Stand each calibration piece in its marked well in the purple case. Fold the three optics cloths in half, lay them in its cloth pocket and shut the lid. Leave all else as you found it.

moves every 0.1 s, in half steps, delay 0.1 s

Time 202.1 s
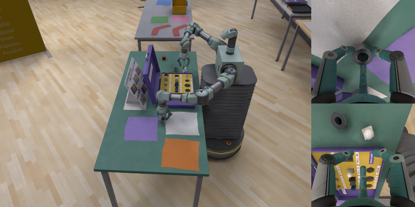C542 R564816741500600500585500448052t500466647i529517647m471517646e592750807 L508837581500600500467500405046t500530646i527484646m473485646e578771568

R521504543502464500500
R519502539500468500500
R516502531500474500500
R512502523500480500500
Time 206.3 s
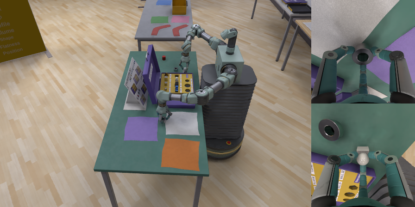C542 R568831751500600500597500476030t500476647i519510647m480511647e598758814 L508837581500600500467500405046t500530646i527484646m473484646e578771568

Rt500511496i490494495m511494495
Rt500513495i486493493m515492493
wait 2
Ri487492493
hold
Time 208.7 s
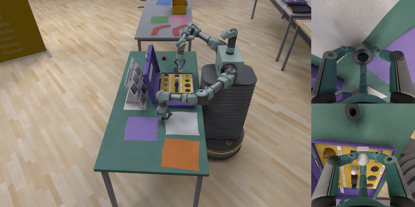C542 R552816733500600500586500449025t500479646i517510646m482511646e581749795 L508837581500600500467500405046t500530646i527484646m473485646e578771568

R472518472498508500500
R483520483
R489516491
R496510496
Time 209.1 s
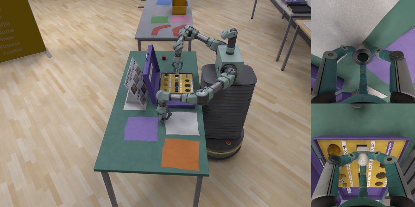C542 R546819728500600500583500444025t500479646i517510646m482511646e577752791 L508837581500600500467500405046t500530646i527484646m473485646e578771568

R500502500500500502500
hold
R504496502
hold
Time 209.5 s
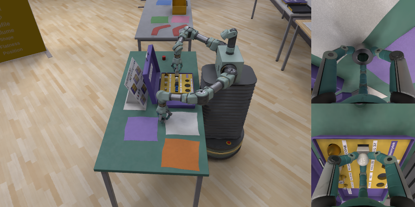C542 R546821727500600500583500444025t500479646i517510646m482511646e577752790 L508837581500600500467500405046t500530646i527484646m473485646e578771568

Rm519490490
R502500502
R502502502
R504504504
R504504504500498500500
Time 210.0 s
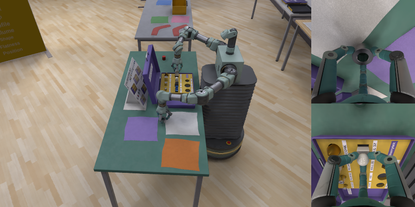C542 R546821727499600500583500444025t500479646i517510646m482511646e577753790 L508837581500600500467500405046t500530646i527484646m473485646e578771568

R504506504
R502508502
R502508502
R502508502
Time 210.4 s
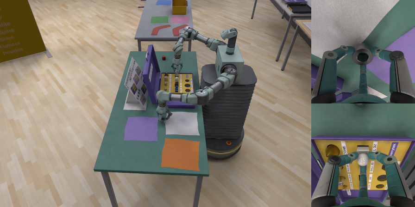C542 R546823728500600500583500445025t500479646i517510646m482511646e576754791 L508837581500600500467500405046t500530646i527484646m473485646e578771568

R502506502
R502506502
R502506502
R502508502
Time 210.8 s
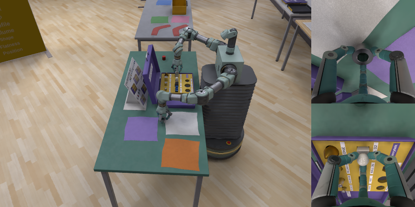C542 R546825728500600500583500445025t500479646i517510646m482511646e576755791 L508837581500600500467500405046t500530646i527484646m473485646e578771568

R502506500
R502506500
R502504502
R502504502
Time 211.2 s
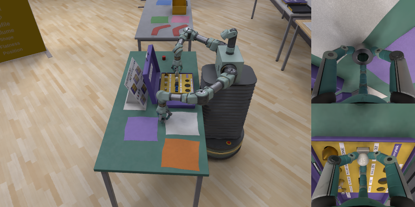C542 R546827727500600500583500445025t500479646i517510646m482511646e576756791 L508837581500600500467500405046t500530646i527484646m473485646e578771568

R502502502
R504502502
R504502502
hold
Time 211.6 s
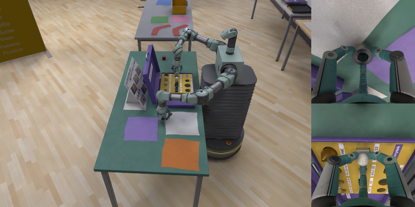C542 R546828727500600500583500445025t500479646i517510646m482511646e576757791 L508837581500600500467500405046t500530646i527484646m473485646e578771568

hold
Rt500512495i487493494m515492493
Rt500504498i495497498m505497498
Rt500499500i501500500m499500500
R502498502t500498500i502501500m498501500
Rt500497500i502501500m498502500
Rt500496500i503502500m497502500
Rt500491500i508505500m492504500
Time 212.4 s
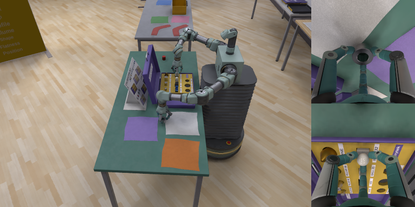C542 R546828727500600500583500445033t500475646i520512646m479513646e576757791 L508837581500600500467500405046t500530646i527484646m473485646e578771568

Rt500492500i508504500
Ri506503500
hold
R502494502t500496500i504502500m496502500 L502492502
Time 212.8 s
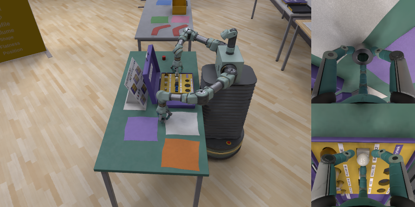C542 R546828727500600500583500445049t500468646i528516646m472516647e576757791 L508837581500600500467500405046t500530646i527484646m473485646e578771568

R502480502t500491500i508504500m493504500 L502476502
R502462504 L504456502
R503446512 L506430506
R504440524t500499500m498501500 L511412509
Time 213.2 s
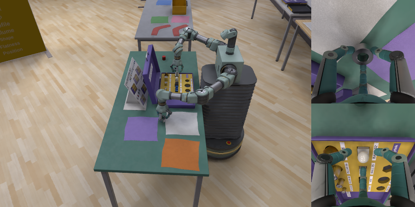C542 R546823728500600500583500445065t500459646i535520646m465520647e577753791 L508831581500600500467500405046t500530647i527484646m473485646e578768567

R503454548 L520418525
R501476572500502500500 L531436542
R502492590 L546464563
R502498594 L553478577
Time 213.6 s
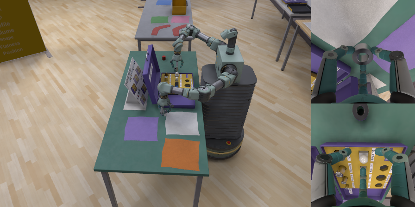C542 R546817739500600500583500444066t500459646i536520646m465520647e584751799 L513819588500600500467500405046t500530647i527484646m473485646e581762566

R503500596 L562488584
R502502592e547502545 L562492586
R502510584 L564494586
R503522570 L564494586
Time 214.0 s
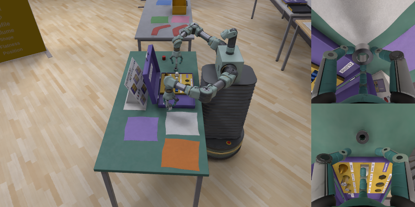C542 R546818756500600500583500444066t500459646i536520646m465520647e594751809 L524819604500600500467500405046t500530647i527484646m473485646e583763564

R501536546 L564492584
R502546522 L562492586
R502544506 L562494584
R502532500 L562494584e476498524
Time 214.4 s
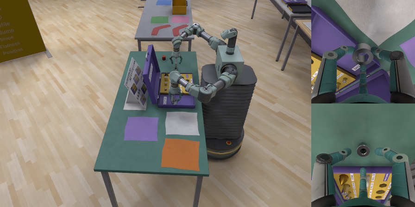C542 R546825762500600500583500444066t500459646i536520646m465520647e596756812 L535818619500600500467500405046t500530647i527484646m473485646e581763565

R502516500 L562494584e472496528
L562492586
L564492586
L564492584
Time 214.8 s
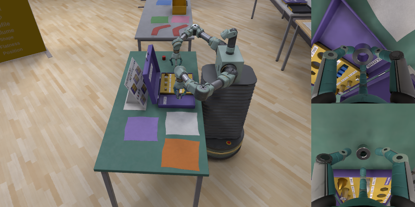C542 R546828762500600500583500444066t500459646i536520646m465520647e595757812 L547818635500600500467500405046t500530647i527484646m473485646e575763571

L562494584
L562494584
L560494584
L558494586
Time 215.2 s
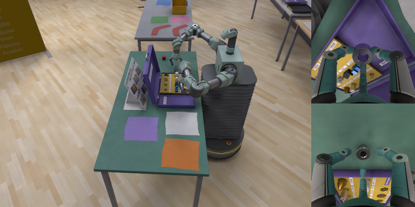C542 R546828762500600500583500444066t500459646i536520646m465520647e595757812 L558817651500600500467500405046t500530647i527484646m473485646e567763582

L548498589
L539500594
L527502598
L521504601
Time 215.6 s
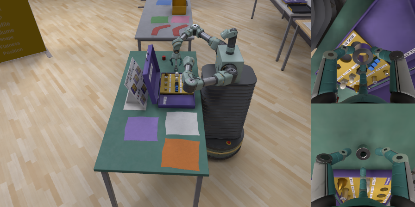C542 R546828762500600500583500444066t500459646i536520646m465520647e595757812 L565818668500600500467500405046t500530647i527485646m473485646e558765599

L517504601
L517506595
L513518571
L509530543
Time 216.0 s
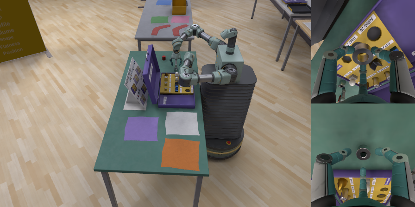C542 R546828762500600500583500444066t500459646i536520646m465520647e595757812 L568820686500600499467500405046t500530647i527484646m473485646e553767618

L505534518
L502528504
L502516498
hold
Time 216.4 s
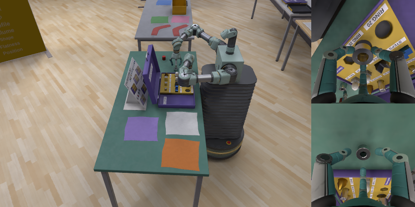C542 R546828762500600500583500444066t500459646i536520646m465520647e595757812 L568826688500600500467500405046t500530647i527485646m473485646e552771620

hold
hold
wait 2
R502496496 L502496496
L500496496
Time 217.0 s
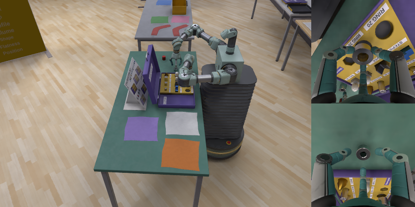C542 R546828762500600500583500444066t500459646i536520646m465520647e595757812 L568826688500600500467500405046t500530647i527485646m473485646e552771620

hold
L502496496
hold
hold
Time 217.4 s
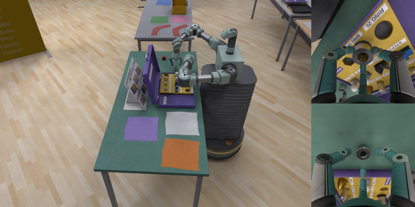C542 R546828762500600500583500444066t500459646i536520646m465520647e595757811 L568826688500600500467500405046t500530647i527485646m473485646e552771620

hold
L502498498
L502502498
L502504498
L502504496
L504504496
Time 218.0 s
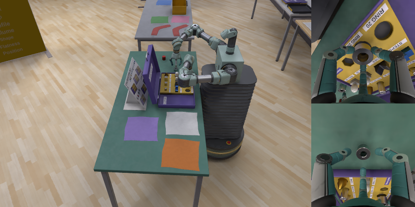C542 R546828762500600500583500444066t500459646i536520646m465520647e595757811 L568827688500600500467500405046t500530647i527485646m473485646e552772620

L504506498
L504506498
L502506498
R502498498 L502506498
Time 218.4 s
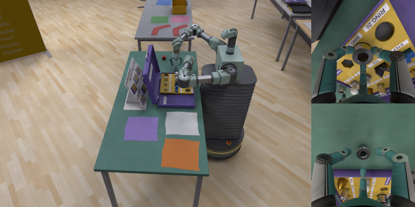C542 R546828762500600500583500444066t500459646i536520646m465520647e595757811 L568829688500600500467500405046t500530647i527485646m473485646e552774619

L502506498
L502506498
L502506498
L502504498
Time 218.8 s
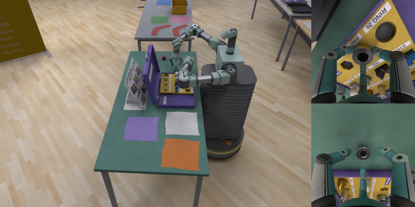C542 R546828762500600500583500444066t500459646i536520646m465520647e595757811 L568831687500600500467500405046t500530647i527485646m473485646e552775619

L502504498
L502502498
L502502498
L502496498
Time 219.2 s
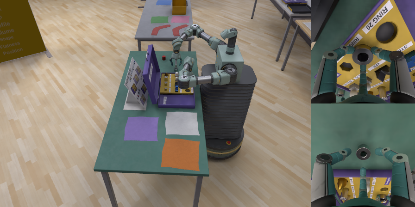C542 R546828762500600500583500444066t500459646i536520646m465520647e595757811 L568832687500600500467500405046t500530646i527484646m473484646e552776619

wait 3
Li478512490m522514489
hold
Rt500503500i497499500m503498500 L502498498t500486496i482510493m518511493
R502502498i496498499m504497499 Lt500495499i493504498m507504498
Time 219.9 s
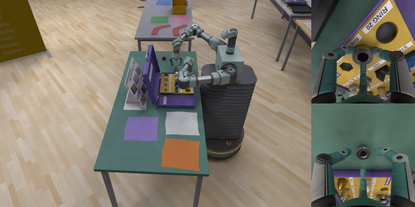C542 R546828762500600500583500444066t500459646i536520646m465520647e595757811 L568832687500600500467500405046t500530647i527484646m473485646e552776619

R502508498t500502500i498499500m502499500 L502496498t500501500i501500500m500499500
R504516498t500504499i495497499m505497499 Lt500502500i502500500m499499500
R504520496t500510498i488493497m512493497 Lt500503500i503499500m498499500
R504524496t500502500i498499500m502499500 Lt500504500i503499500m497498500
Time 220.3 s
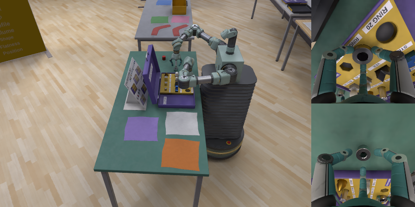C542 R546830762500600500583500444055t500464646i531518646m470517646e595759811 L568832687500600500467500405051t500532647i530483646m471483646e552775619

R502524496t500497501i503502501m496502501 Lt500508500i507496500m493496500
R502522496m493504502 Li505497500m495497500
R502518498 Li503498500
R504514498 Lm499499500
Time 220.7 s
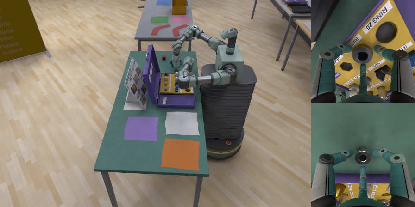C542 R546835762500600500583500444056t500463646i531518646m469518646e594761811 L568832687500600500467500405064t500540647i535480646m465480647e552775619

R504508498 Lt500501500
hold
hold
hold
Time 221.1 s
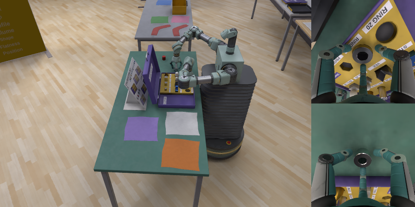C542 R546837761500600500583500444057t500463646i531518646m468518647e594762811 L568832687500600500467500405066t500541647i535480646m465480646e552775619

Rt500505500i497498500m505498500
hold
Rt500505500i496498500m505498500
Rt500505500i497498500m504497500
Rt500505500i497498500m504497500
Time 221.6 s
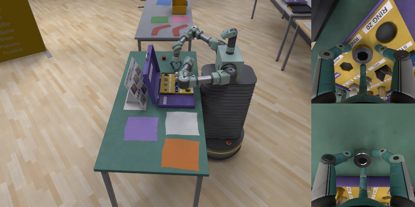C542 R546837761500600500583500444046t500469646i528516646m473516647e594762811 L568832687500600500467500405066t500541647i535480646m465480646e552775619

Rt500505500i497498500m504497500
R502498498t500499500i497498501m504497500
Ri497498501m500500499
Ri496498500m500500499
Ri498499500
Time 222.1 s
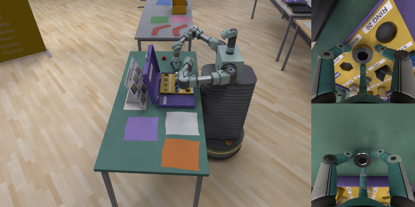C542 R547837761500600500583500444042t500469647i524513647m475514646e594762811 L568832687500600500467500405066t500541647i535480646m465480646e552775619

Rt500507498i492496497m509495497 L502498500
Rt500514495i484491492m517490493
Rt500519493i478487488m523487489
hold
hold
Rm522487489
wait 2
R502478498 L502478498t500498500i498501500m502501500
R502456498 L504456496t500492498i491505498m509505498
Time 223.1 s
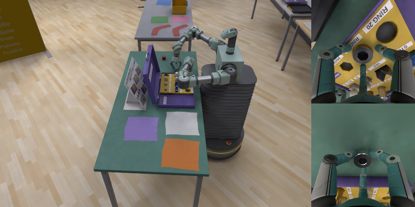C542 R546837762500600500583500444038t500472646i523513646m477513646e594762811 L568832688500600500467500405065t500541647i535480646m465480646e552775619

R502428496500500500500 L503432492t500497499i497502499m503502499
R505410492 L503422482500502502500t500490498i489506497m511506497
R517414481 L503430458500514502500t500502501i503498501m497498501
R528432464 L503446434500526500500
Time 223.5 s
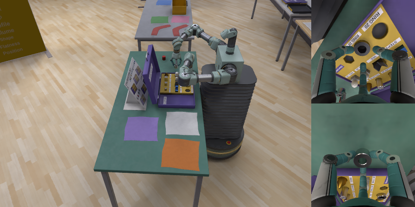C542 R547823760500600500583500444038t500472646i523513646m477513646e596755811 L568819685499600500465500406047t500533645i527484645m473484645e553766616

R542458445 L502464414500534500500
R553474430 L501474404500536500500
R563486423 L503480398500538500500
R565490421500500498500e470490470 L505480397500538500500
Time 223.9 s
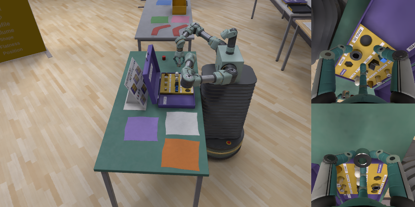C542 R556818749500600500583501444038t500472646i523513646m477513646e593752808 L568814668499600501445500417059t500537647i533481646m467481646e559761598

R565494419e463490464 L503482400498538500500
R558494418e457490455 L501484402498536500500
R548494412i478489489 L500490406498536500500
R534496409 L498494408500536500500
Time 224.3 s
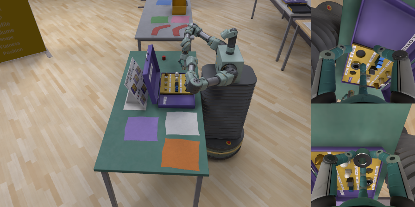C542 R567817734500600500583500444038t500472646i523513646m477513646e586750801 L568811649499600500427500432060t500537647i533481646m467481646e570758579

R517496403 L496496410500538500500
R505498401 L496498410500538500500
R499498398 L496498412498538500500
R499498398 L496498412498536500500
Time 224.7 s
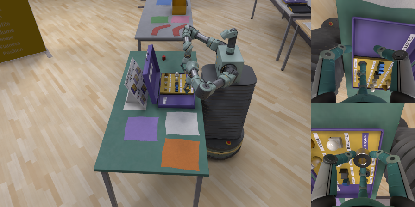C542 R568817716501600500583500444038t500472646i522513646m477513646e574749785 L567811633500600501412500452060t500537647i533481646m467481646e583758564

R499498400 L496498412498536500500
R499498400 L496496412498538500500
R499498400 L496496414498538500500
R497498400 L496496414500538500500
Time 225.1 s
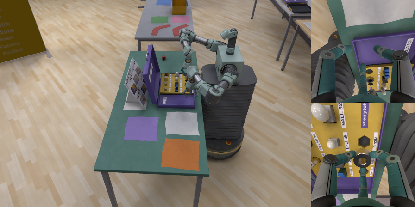C542 R568818696501600501583500444038t500472646i522513646m477513646e565750766 L566811616500600501403500474060t500537647i533481646m467481646e597760554

R497498402 L496498414500538500500
R497498402 L496498416498536502500
R499502404 L497496426498532502500
R500506412 L498496438498528500500
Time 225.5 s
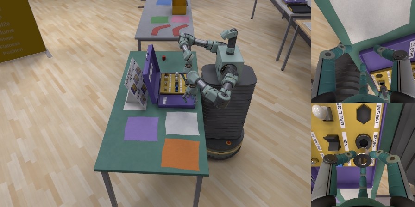C542 R567818678501600501583500444038t500472646i522513646m477513646e562751747 L565811600500600501400500496060t500537647i533481646m467481646e610763547

R502522438 L499496454498522500500
R502534466 L500498470498516500500
R501538490 L501496486
R502530498 L502496496
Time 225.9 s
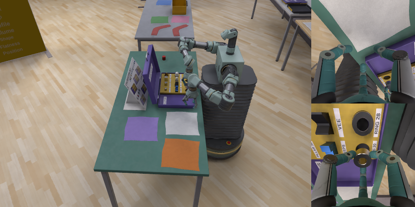C542 R567824669501600500583500444038t500472646i522513646m477513646e561755738 L564811593500600501400500508060t500537647i533481646m467481646e614764545

R502518502
hold
hold
hold
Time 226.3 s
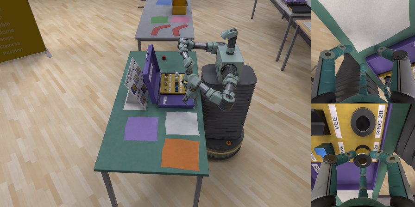C542 R567827669501600500583500444038t500472646i522513646m477513646e560757738 L564811593500600500400500508060t500537647i533481646m467481646e615765545

Ri479489490m523488489
hold
hold
R502496504 L502496504
R502496506 L502496506
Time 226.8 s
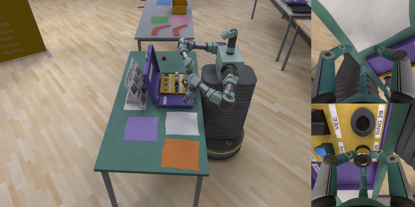C542 R567827669501600500583500444038t500472646i523513646m477514646e560757738 L564811593500600500400500507060t500537647i533481646m467481646e614764545

hold
hold
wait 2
R502498502
R502500502
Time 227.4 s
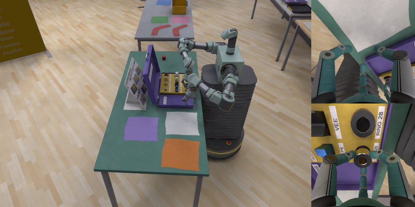C542 R567827669501600500583500444038t500472646i523513646m477514646e560757738 L564811593500600500400500508060t500537647i533481646m467481646e614764546

R502502504
R502502504
R502504504
R502506502
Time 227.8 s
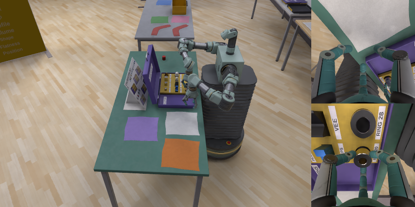C542 R567828670501600500583500444038t500472646i523513646m477514646e560758739 L564811593500600500400500508060t500537647i533481646m467481646e614764546

R502506502
R502506502
R502506502
R502508502
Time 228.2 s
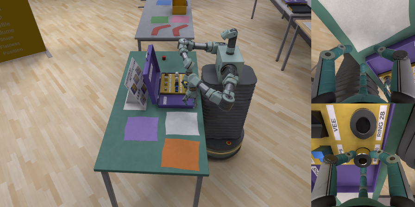C542 R567830670501600500583500444038t500472646i523513646m477514646e560759739 L564811593500600500400500508060t500537647i533481646m467481646e614764546

R502508502
R502506502
R502504502
R502504502
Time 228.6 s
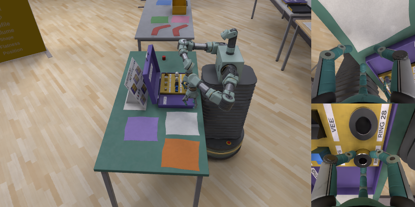C542 R567832670501600500583500444038t500472646i523513646m477514646e560760738 L564811593500600500400500508060t500537647i533481646m467481646e614764546

hold
R502500502
R502496502
hold
Rt501516494i478490490m523486488
hold
